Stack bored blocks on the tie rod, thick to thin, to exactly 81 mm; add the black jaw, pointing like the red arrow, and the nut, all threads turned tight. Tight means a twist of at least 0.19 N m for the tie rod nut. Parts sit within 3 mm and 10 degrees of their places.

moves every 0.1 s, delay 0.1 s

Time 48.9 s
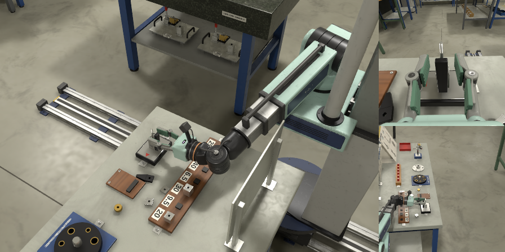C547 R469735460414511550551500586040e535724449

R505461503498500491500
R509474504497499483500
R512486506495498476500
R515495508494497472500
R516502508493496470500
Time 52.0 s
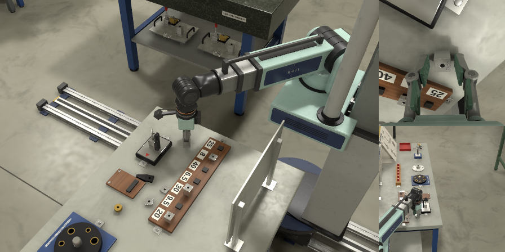C547 R493756471500600500500500600040e516700481

R500501500500500500460
hold
hold
hold
R500498500
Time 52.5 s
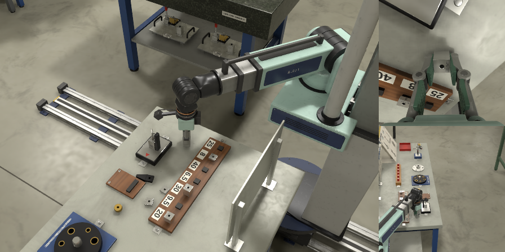C547 R493756471500600500500500600024e516700481

R500489500
R499477500500501500500
R492460498500505500500
R483448495500509500500
R472442492500515500500
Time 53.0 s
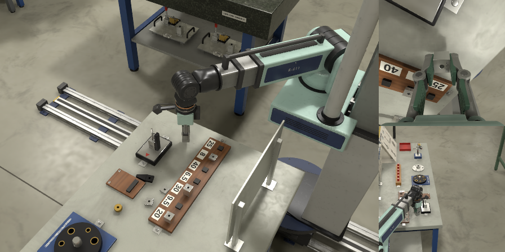C547 R491745471500600500504500600024e514691481

R464443489500519500500
R458447487500523500500
R455452486500524500500
R455458487500524500500
R458465488500522500500
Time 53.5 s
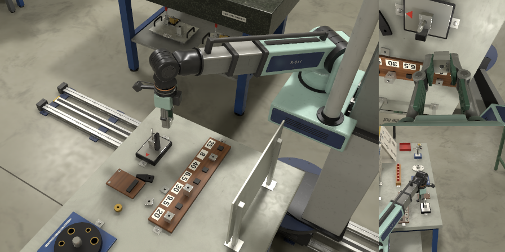C547 R474723465500600500535500594024e496672475

R468479490500517500500
R478491493500512500500
R489499496
R495501499500503500500
hold
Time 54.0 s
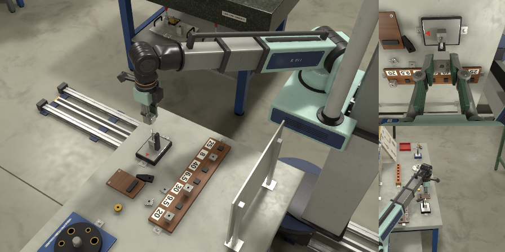C547 R465718462500600500551500586024e487667472

R500500500
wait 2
R501508500
R501517500
R501523500
R500523500
